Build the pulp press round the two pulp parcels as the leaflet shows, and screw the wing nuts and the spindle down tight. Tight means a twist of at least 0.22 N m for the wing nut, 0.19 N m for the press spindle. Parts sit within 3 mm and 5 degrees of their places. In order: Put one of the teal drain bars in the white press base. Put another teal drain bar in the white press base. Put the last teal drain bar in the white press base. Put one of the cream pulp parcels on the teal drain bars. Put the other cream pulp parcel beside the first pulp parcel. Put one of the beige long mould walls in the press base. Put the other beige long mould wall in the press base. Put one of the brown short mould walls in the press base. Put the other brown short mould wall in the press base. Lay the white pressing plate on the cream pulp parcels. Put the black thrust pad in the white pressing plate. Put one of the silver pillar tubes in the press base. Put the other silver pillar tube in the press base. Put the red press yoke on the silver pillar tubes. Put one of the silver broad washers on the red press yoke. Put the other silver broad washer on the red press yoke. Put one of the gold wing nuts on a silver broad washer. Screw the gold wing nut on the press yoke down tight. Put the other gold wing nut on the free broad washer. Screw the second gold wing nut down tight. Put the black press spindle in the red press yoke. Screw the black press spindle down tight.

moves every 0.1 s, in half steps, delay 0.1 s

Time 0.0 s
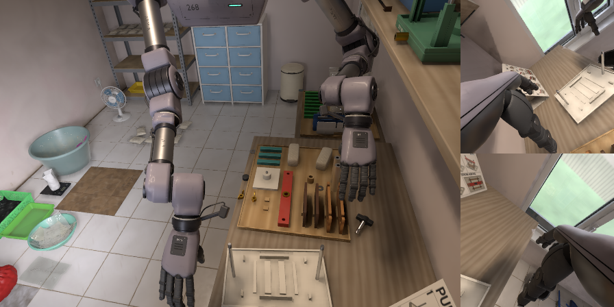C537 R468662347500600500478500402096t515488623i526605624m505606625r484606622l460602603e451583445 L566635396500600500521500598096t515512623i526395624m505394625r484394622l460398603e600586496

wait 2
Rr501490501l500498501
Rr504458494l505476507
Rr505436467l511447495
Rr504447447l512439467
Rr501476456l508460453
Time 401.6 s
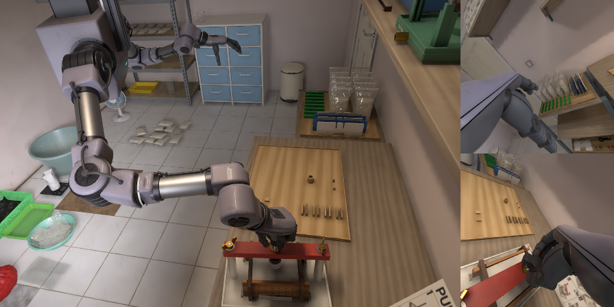C537 R518663375500600500588500548033t515521624i522568625m505570625r489540566l473538560e419608378 L491629618542590506410543488096t515512623i526395624m505394625r484394622l460398603e374625630

Rt500504500i500495500m500496500
Rt500504500i500501500m500496500
Rt500505500i500501500m500496501
Rt500505500m500496500
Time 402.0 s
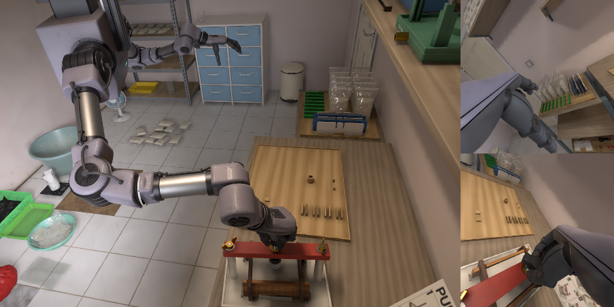C537 R519662375500600500588500548025t515526624i522565626m505565625r489540566l473538560e419608378 L491629618542590506410543488096t515512623i526395624m505394625r484394622l460398603e374625630

Rt500505500m500501500
Rt499500500i500499500m500498500
Rt501514496i499492498m500492497r500500499l500500499
Rt503527489i499484495m500484493r500500497l500500497
Rt503529488i499484494m500484492
Rt503526490i499486496m500485494r500500497
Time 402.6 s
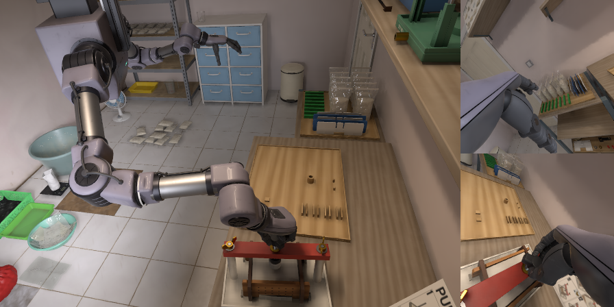C537 R518663375500600500588500548018t515531624i522564625m505564625r489540565l473538559e419608378 L491629618542590506410543488096t515512623i526395624m505394625r484394622l460398603e374625630

Rm500485494r500500497l500500498
Ri499486496l500500498
Rr500500497l500500498
Rr500501497l500500498
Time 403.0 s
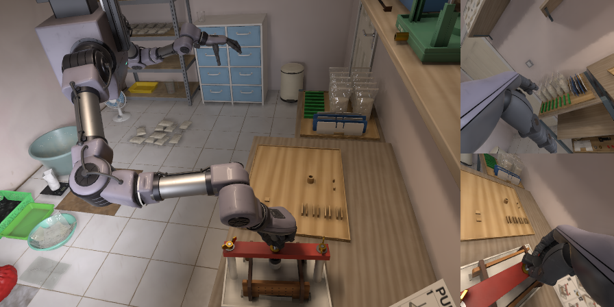C537 R518663375500600500588500548017t515531624i522564625m505563625r489540561l473538556e419608378 L491629618542590506410543488096t515512623i526395624m505394625r484394622l460398603e374625630

R500500498500506500500
R500500500500528502500r500501497l500501498
R500500500498554502500
R500500502498572500500t504528489i499485495m500484493r500501498l500501498
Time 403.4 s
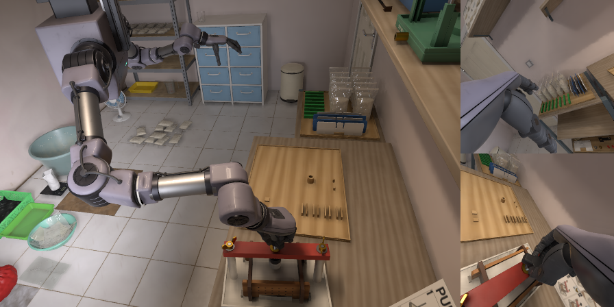C537 R518663375499600500591501540017t515531624i522564625m505563625r488541558l473538553e418607377 L491629618542590506410543488096t515512623i526395624m505394625r484394622l460398603e374625630

R500500502500582498500t504531486i499483494m500483492
R502500502500584498500t505535484i499482493m500481491r500501499l500501499
R502500500500580498500t507536483i499482493m500479490l500501499
R502500498500568500500t510536482
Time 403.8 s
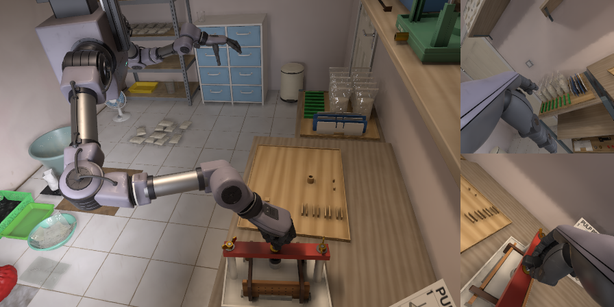C537 R519663375500600500599500486017t511531624i522563625m505564626r488542556l472539552e412611378 L491629618542590506410543488096t515512623i526395624m505394625r484394622l460398603e374625630

R502498498500554500500t512537482m500478489
R500498498498538500500
R500498498498526500500
R500498498500514502500t515538482i499485494
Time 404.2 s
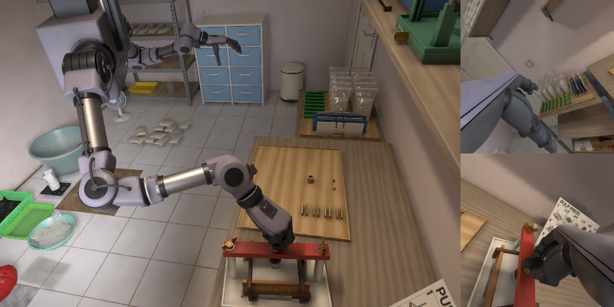C537 R519663376500600500586500449017t508531624i522561625m505565626r488543555l472540551e415623386 L491629618542590506410543488096t515512623i526395624m505394625r484394622l460398603e374625630

R499498496500506502500
Rt517538481i499486494
hold
Rt518539481
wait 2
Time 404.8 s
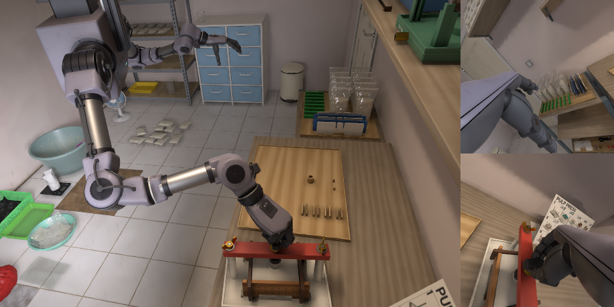C537 R519663376500600500583500445017t510530624i522560624m505565626r488543555l472540551e416625388 L491629618542590506410543488096t515512623i526395624m505394625r484394622l460398603e374625630

R499500496500494500500t509521493i499493498m500488495
R497500495500484500500t499500500i500499500m500499500
R497500495500476500500t498500500i500501500m500501500
R497500495500476502500t498500500m500501500
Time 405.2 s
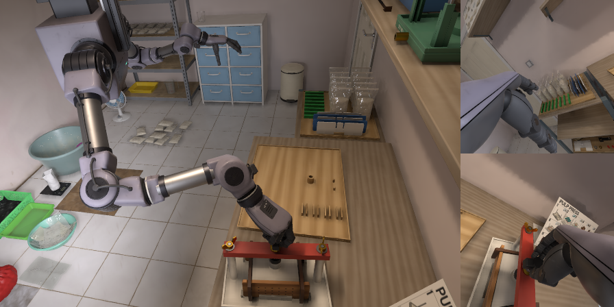C537 R519663376500600500588500452020t511529624i522561625m505565626r488543555l472540551e415623386 L491629618542590506410543488096t515512623i526395624m505394625r484394622l460398603e374625630

R497498495500474502500t498500499i500500499m500501500
R498494498500472500500i500500499m500501500
R498482498500468500500t500496499i500503499m500505499r500500501
R498466500500466500500t503491500i501509500m500507499r500498505l500499504
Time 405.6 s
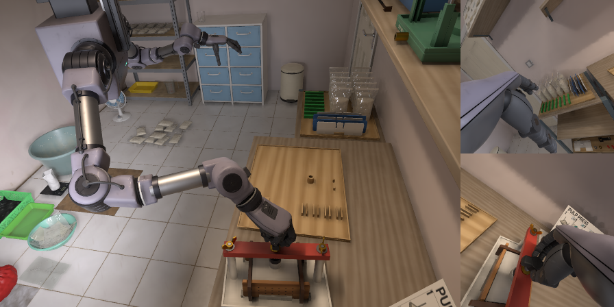C537 R519662375500600499595500470023t509528624i522564625m505567626r488543555l472540551e413617381 L491629618542590506410543488096t515512623i526395624m505394625r484394622l460398603e374625630

R500452500502470500500t505490500i501514500m500509499r500498507
R502446498502480500500t504498501i501506501m500501500r500498508l500499505
R512438488502488500500t503499500i500503500m500502500l500499504
R525434474t502497500i500503500m500504500r500500504l500499504
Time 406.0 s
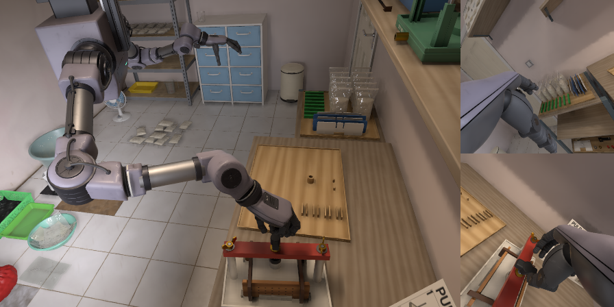C537 R519652374500600499599500488039t513520624i523575625m505574625r489540563l473539556e413600373 L491629618542590506410543488096t515512623i526395624m505394625r484394622l460398603e374625630

R540440456500500498500t501492500i501507500m500509500r500500502l500499503
R547456451t500490500i501510500m500511500
R541472460t500489500i501511500m500511500
R531480471t500490500i501509500m500509500
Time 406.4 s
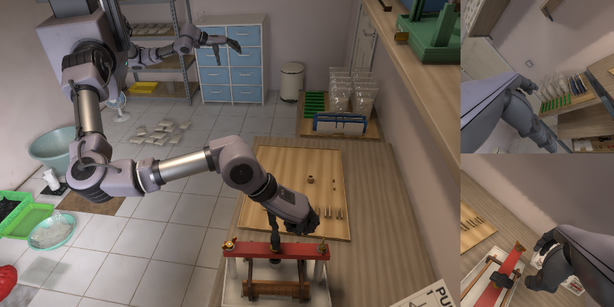C537 R527640366500600500599500489056t515512624i524583625m505583625r489540566l473538559e420603376 L491629618542590506410543488096t515512623i526395624m505394625r484394622l460398603e374625630

R517490485i500505500m500504500
R505496495
hold
hold
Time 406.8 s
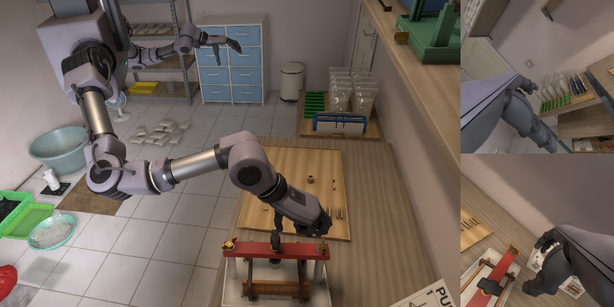C537 R530638363500600500599500489070t515504624i524589625m505589625r489540566l473538559e428607380 L491629618542590506410543488096t515512623i526395624m505394625r484394622l460398603e374625630

hold
hold
hold
hold
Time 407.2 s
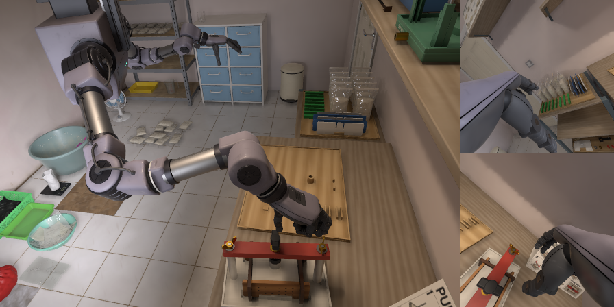C537 R530638363500600500599500489070t515504624i524589625m505589625r489540566l473538559e428607380 L491629618542590506410543488096t515512623i526395624m505394625r484394622l460398603e374625630

hold
hold
hold
hold
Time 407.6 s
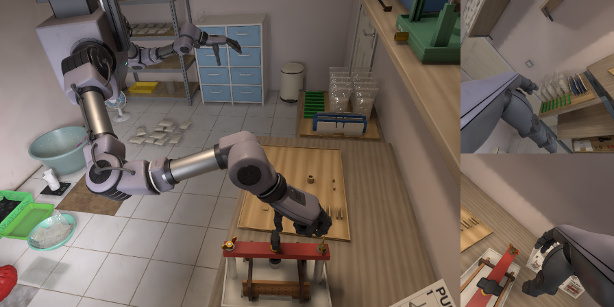C537 R530638363500600500599500489070t515504624i524589625m505589625r489540566l473538559e428607380 L491629618542590506410543488096t515512623i526395624m505394625r484394622l460398603e374625630

done
